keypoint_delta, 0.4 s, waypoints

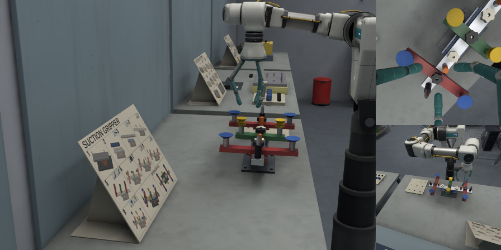R 214 339 1477, -1 100 0, 100 1 -5, 62, tips 0 -38 199, 32 18 199, -32 18 199. Base. Camera 603, 0 27 96, 100 0 0

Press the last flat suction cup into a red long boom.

R505497503500502498509499498t500500500i500500500m500500500 B500499500
